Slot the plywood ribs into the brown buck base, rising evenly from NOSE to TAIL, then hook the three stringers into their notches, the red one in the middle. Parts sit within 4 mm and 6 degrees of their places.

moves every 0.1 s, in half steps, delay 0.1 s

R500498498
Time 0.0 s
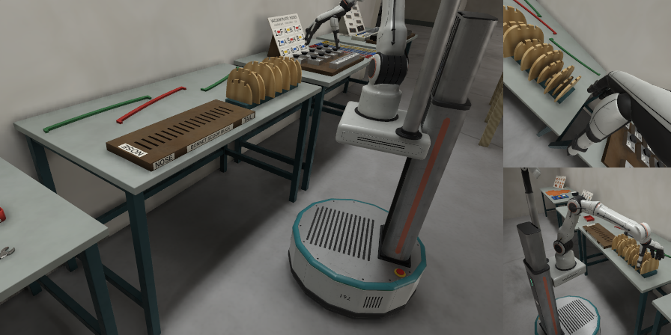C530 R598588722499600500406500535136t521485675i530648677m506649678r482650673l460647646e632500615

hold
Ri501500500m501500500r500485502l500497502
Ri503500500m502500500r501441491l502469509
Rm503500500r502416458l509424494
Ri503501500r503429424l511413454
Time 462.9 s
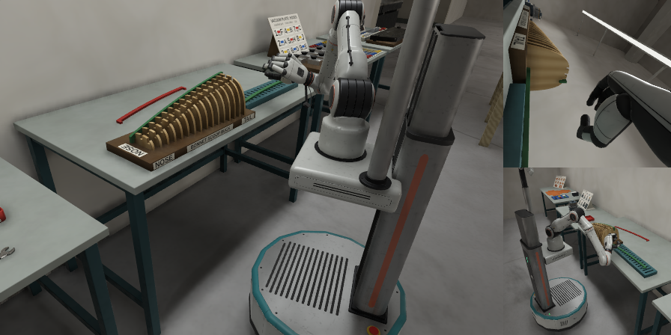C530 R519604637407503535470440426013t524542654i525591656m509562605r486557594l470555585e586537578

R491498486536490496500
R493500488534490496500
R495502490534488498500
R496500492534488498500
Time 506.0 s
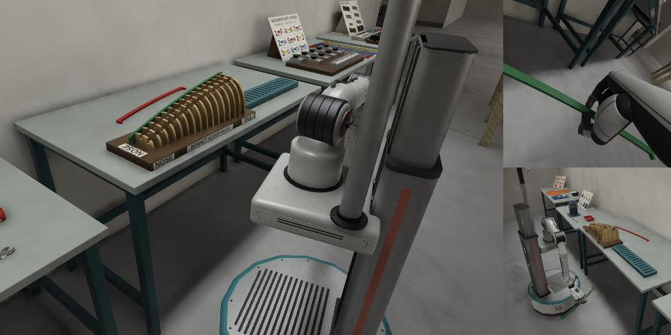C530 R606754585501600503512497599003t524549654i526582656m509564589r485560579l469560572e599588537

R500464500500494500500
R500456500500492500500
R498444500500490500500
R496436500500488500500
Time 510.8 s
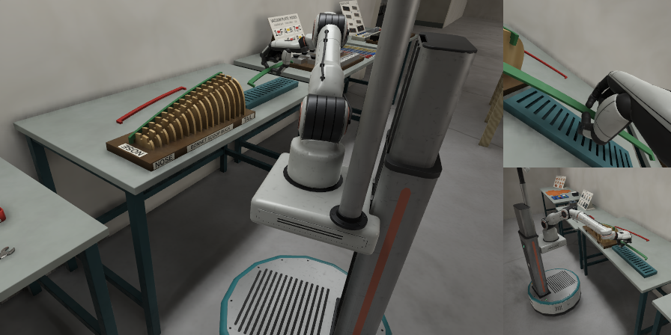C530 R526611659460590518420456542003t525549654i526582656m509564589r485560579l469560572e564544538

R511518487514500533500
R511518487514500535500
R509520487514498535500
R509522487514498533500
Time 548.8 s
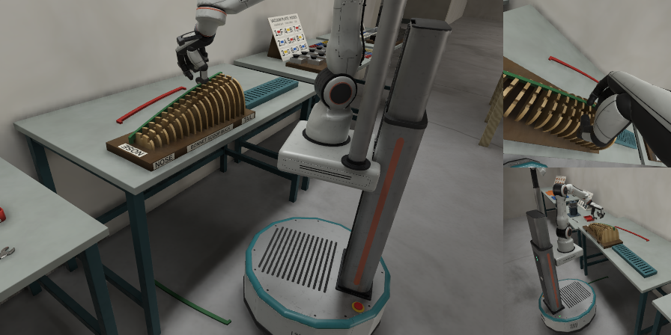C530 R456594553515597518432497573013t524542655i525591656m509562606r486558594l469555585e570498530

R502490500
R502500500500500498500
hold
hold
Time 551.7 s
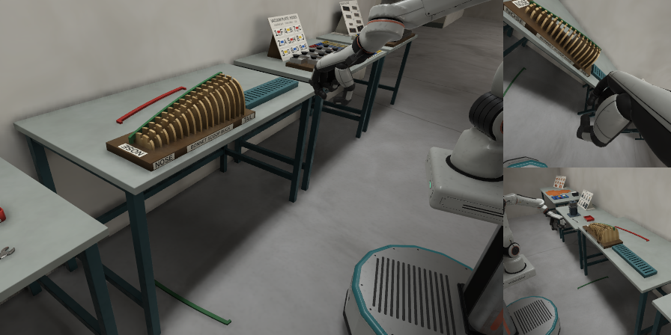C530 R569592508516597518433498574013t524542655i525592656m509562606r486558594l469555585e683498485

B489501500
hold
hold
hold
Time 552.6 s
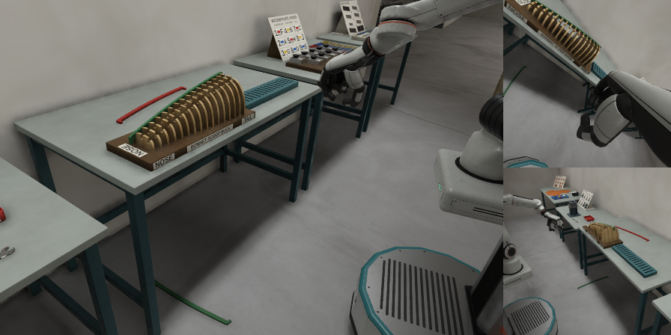C530 R574592506516597517433498574013t524542655i525592656m509562606r486558594l469555585e688498483

R488504505500500502500
R484506507502500504500
R478508509
R472510510500498504500
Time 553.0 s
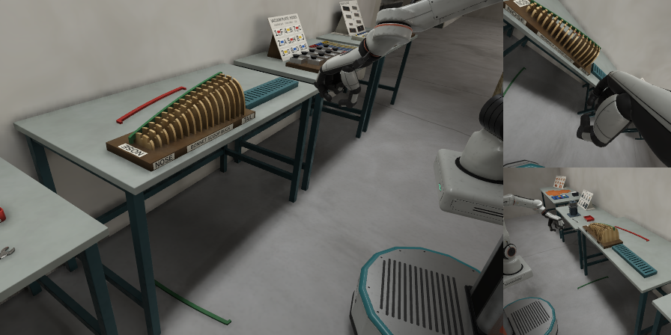C530 R571593507515597518433496574013t524542655i525592656m509562606r486558594l469555585e685498483

R468514510500498506500
R465518512502498508500
R459520512502498508500
R457524512502498508500
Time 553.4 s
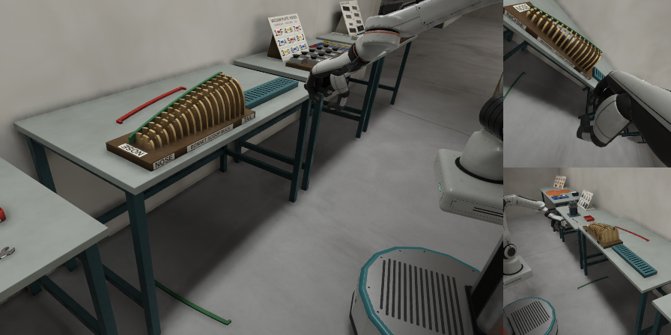C530 R562597510511597519432493573013t524542655i525592656m509562606r486558594l469555585e679498483

R453528515500498508500
R449532515501498510500
R447536515501496510500
R445540513501496510500
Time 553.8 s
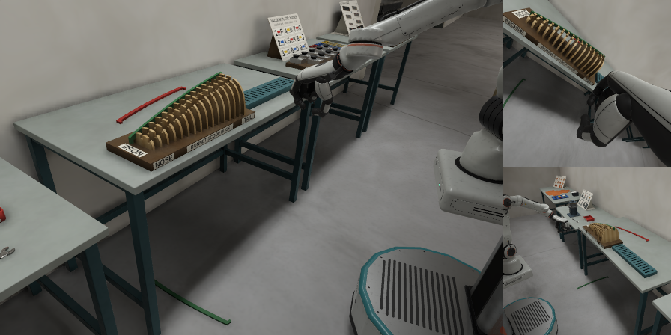C530 R549605513505598520431489572013t524542655i525592656m509562606r486558594l469555585e666501483

R443546513499496510500
R443552513497494510500
R445556513497494510500
R445562511495494510500
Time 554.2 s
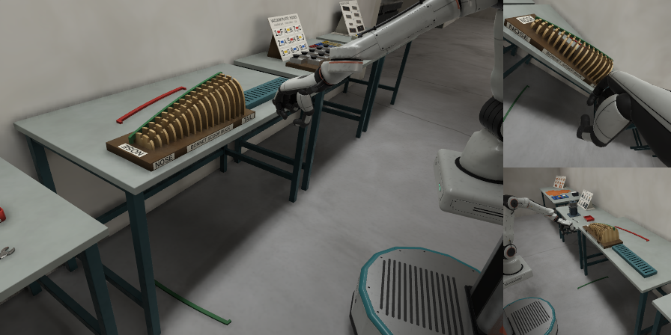C530 R537615515500598518429487570013t524542655i525592656m509562606r486558594l469555585e657505483

R448568509495494510500
R450574509493494510500
R452578507490494509500
R458582504488494509500
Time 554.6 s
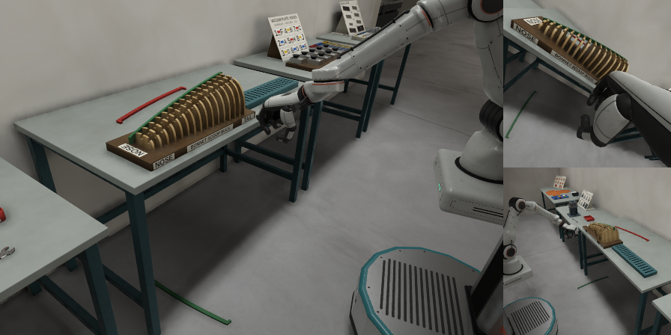C530 R525631517495599513427488568013t524542655i525592656m509562606r486558594l469555585e643512486

R462588502488492509500
R468592500486492507500
R474596497484494505500
R480598495484494503500
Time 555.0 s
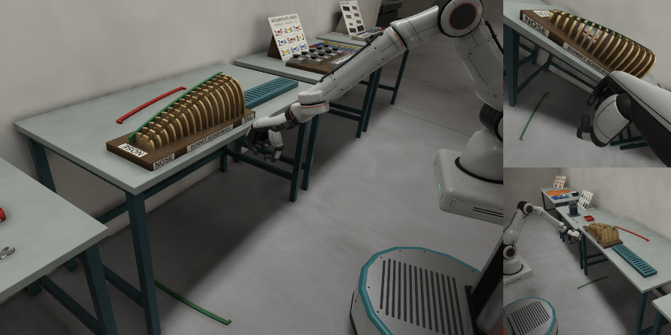C530 R516654516491600501424493564013t524542655i525592656m509562606r486558594l469555585e628525490

R488600495482494503500
R494602492480496501500
R499600490480496499500
R503600484482490499500
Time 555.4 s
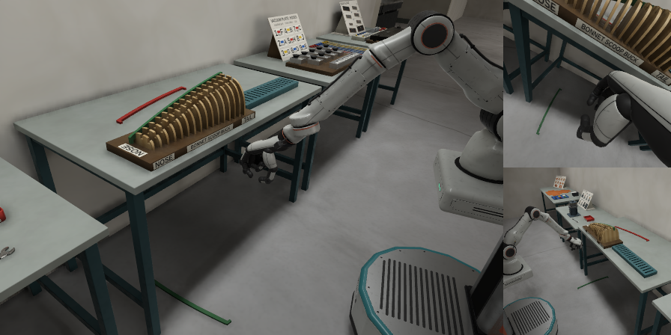C530 R514674514493599489422501562013t524542655i525592656m509562606r486558594l469555585e620534494

R499590474488476499500
R486574463496456498500
R479560453504438500500
R479554449506430504500
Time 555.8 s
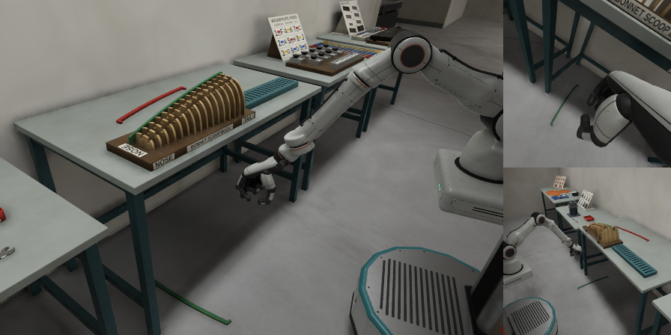C530 R513694506499598481409507540013t524542655i525592656m509562606r486558594l469555585e612548498

R485550449506430506500
R494550456506434506500
R500548460504438508500
R510546463504442508500
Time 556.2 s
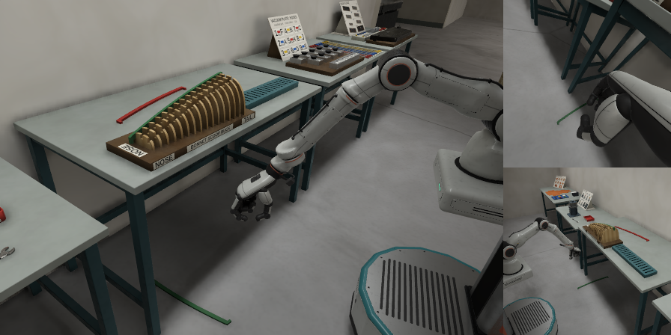C530 R512706496506599489401505489013t524542655i525592656m509562606r486558594l469555585e608562499

R514544467502444508500
R516542471502448508500
R521540475502454508500
R521534477500458508500
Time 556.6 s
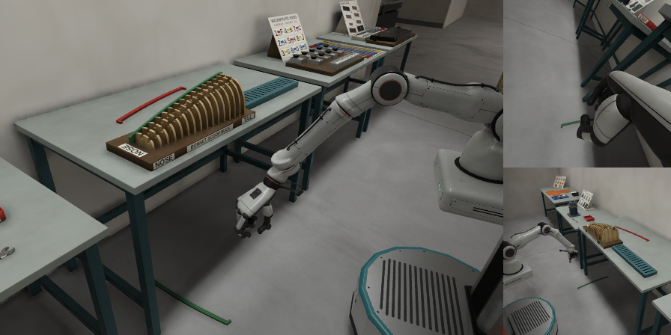C530 R515718488504600496416501446013t524542655i525592656m509562606r486558594l469555585e605576501

R521530481500462508500
R521526485500466506500
R521522487498470504500
R518518491498476504500
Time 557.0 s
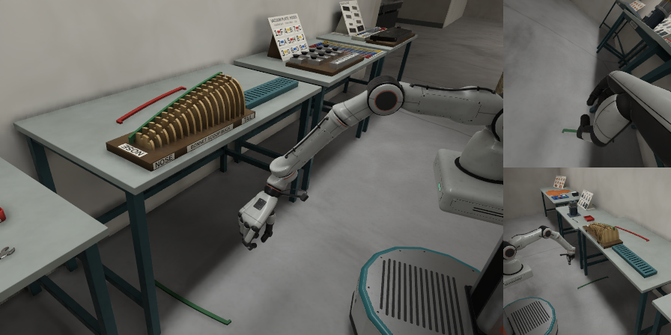C530 R519724485500600497433498426013t524542655i525592656m509562606r486558594l469555585e604583501

R514514493500482504500
R512512495500486504500
R510506495498490502500
R506502498
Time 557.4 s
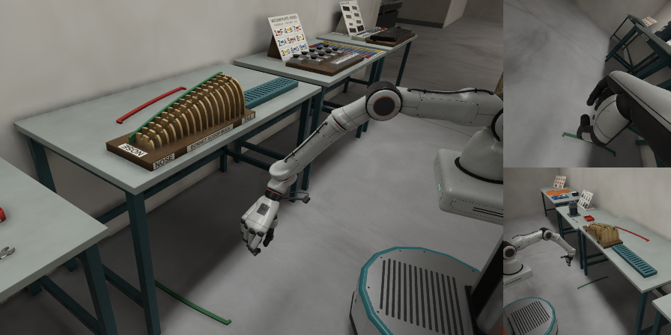C530 R522727483498600497442497419013t524542655i525592656m509562606r486558594l469555585e604586502

R502500500500498500500
hold
hold
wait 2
R502504500e500508502
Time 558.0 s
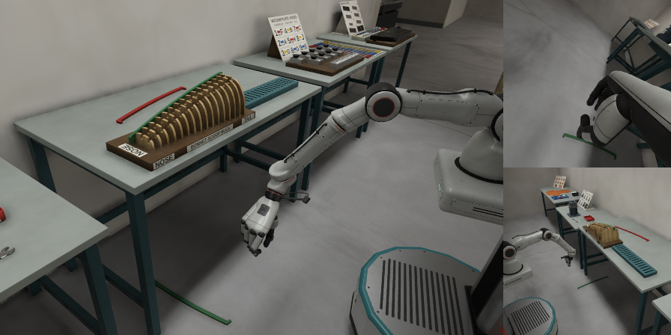C530 R522728483498600497443497418013t524542655i525592656m509562606r486558594l469555585e604587502

R502512500e500516502
R502520500e500522500
R500522500e500528500
R502528500e500532502
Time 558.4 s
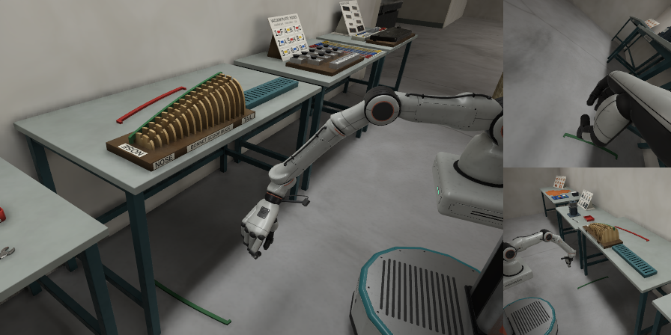C530 R522731483498600497443497418013t524542655i525592656m509562606r486558594l469555585e604590502

R502536502e500538502
R502544502e500546500
R500546500e500550500
R500550500e500554500
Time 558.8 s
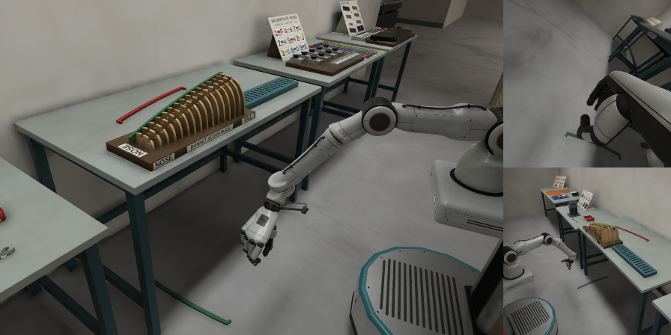C530 R522741483498600497443497418013t524542655i525592656m509562606r486558594l469555585e604598502

R502546500e500550502
R502542500e500544502
R500540500e500544500
R500542500e500546500
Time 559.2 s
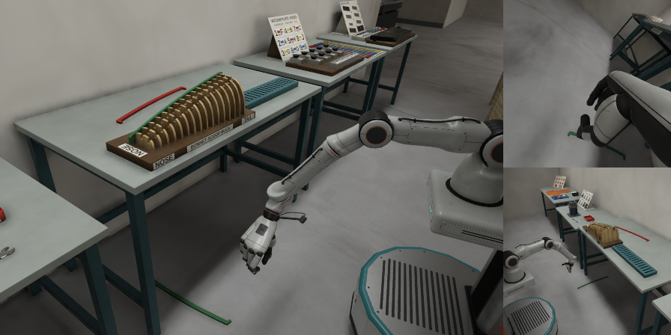C530 R522751483498600497443497418013t524542655i525592656m509562606r486558594l469555585e604609502

R500542500e500544500
R502542500e500546502
R502532502e500536502
R500530502e500534500
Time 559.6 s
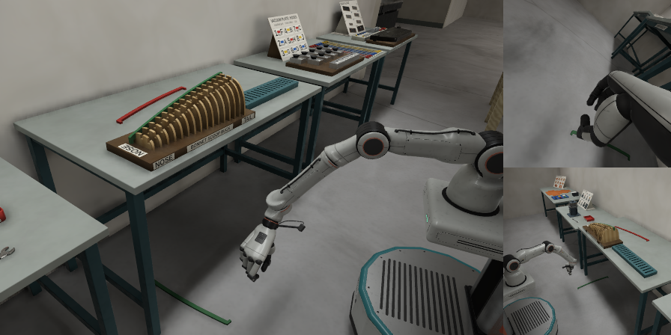C530 R522761483499600497443497418013t524542655i525592656m509562606r486558594l469555585e604619502

R500536500e500540500
R502544500e500546500
R502542500e500544502
R500542500e500546500
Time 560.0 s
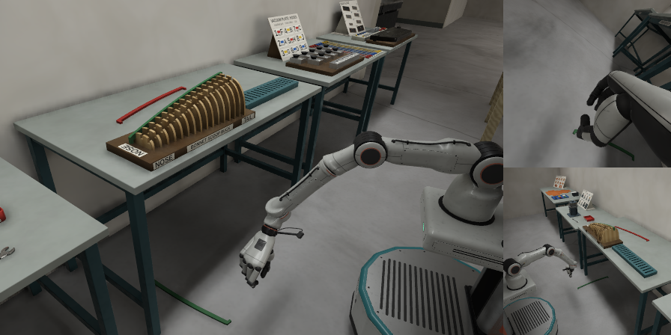C530 R522771483498600497443497418013t524542655i525592656m509562606r486558594l469555585e604630502

R500544500e500548500
R502542500e500544500
R502540500e500542502
R500542500e500546500
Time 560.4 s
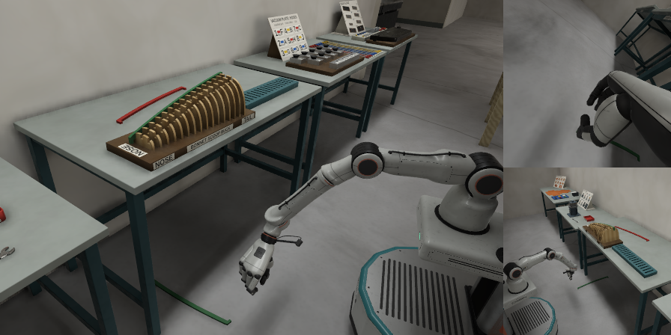C530 R522780483498600497443497418013t524542655i525592656m509562606r486558594l469555585e604638502

R500544500e500548500
R500544500e500546500
R500542500e500546500
R502542500e500544502
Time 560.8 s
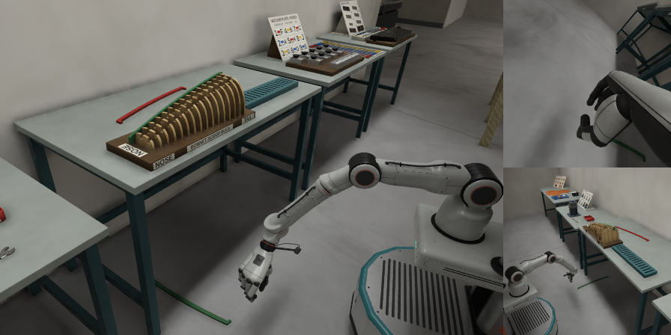C530 R522791483498600497443497418013t524542655i525592656m509562606r486558594l469555585e604650502

R502540502e500542502
R500542502e500544500
R500544500e500548500
R500540500e500544500
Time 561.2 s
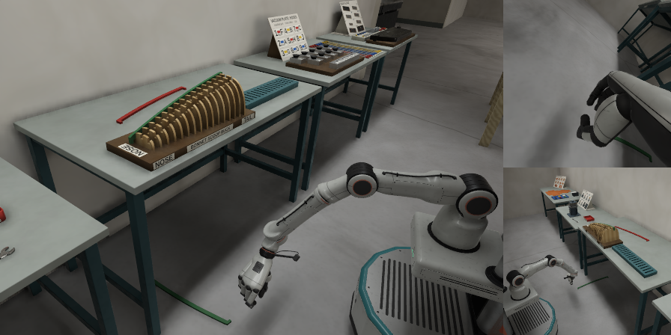C530 R522800483498600497443497418013t524542655i525592656m509562606r486558594l469555585e604658502

R500540500e500544500
R500544500e500546500
R502544500e500546500
R502540500e500542500
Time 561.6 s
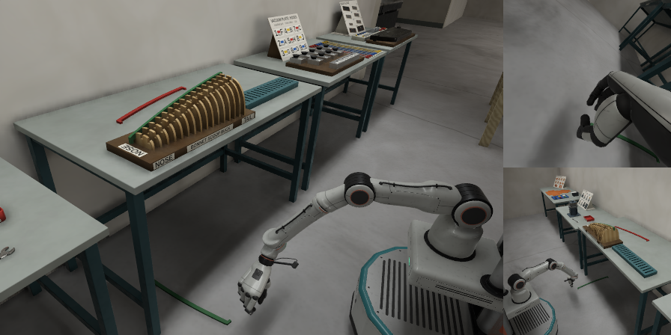C530 R522810483498600497443497418013t524542655i525592656m509562606r486558594l469555585e604668502

R500540500e500544500
R500544500e500548500
R500542500e500544500
R500536500e500538500
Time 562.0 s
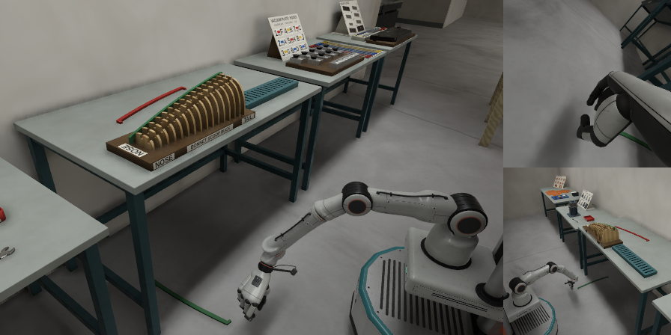C530 R522820483498600497443497418013t524542655i525592656m509562606r486558594l469555585e604678502

R500530500e500532500
R500522500e500524500
R500516500
R500512500e500516500
